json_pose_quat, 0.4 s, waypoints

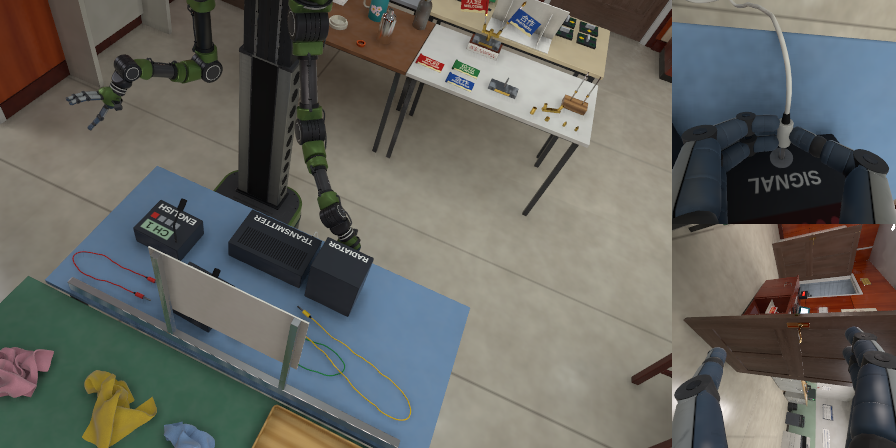R 529 -429 288, 88 -41 -26, 23 -11 97, 126, tips 0 -75 146, 12 74 147, -12 74 147. L 485 658 33, 14 17 -98, 4 98 18, 9, tips 0 14 129, 12 -13 130, -12 -12 131. Base. Camera 1566 795 1631, -61 -12 -78, -39 91 16
{"right": {"position": [0.529, -0.429, 0.288], "rotation": [0.513, 0.668, 0.428, 0.328], "gripper": 0.126, "thumb": [0.000, -0.075, 0.146], "index": [0.012, 0.074, 0.147], "middle": [-0.012, 0.074, 0.147]}, "left": {"position": [0.485, 0.658, 0.033], "rotation": [0.066, 0.025, 0.994, 0.089], "gripper": 0.009, "thumb": [0.000, 0.014, 0.129], "index": [0.012, -0.013, 0.130], "middle": [-0.012, -0.012, 0.131]}, "base": [0.000, 0.000, 0.000]}

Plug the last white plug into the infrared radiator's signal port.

{"right": {"rotation": [0.513, 0.668, 0.427, 0.328]}, "left": {"position": [0.502, 0.657, 0.033], "gripper": 0.000, "thumb": [0.000, 0.006, 0.125], "index": [0.012, -0.006, 0.126], "middle": [-0.012, -0.006, 0.127]}}
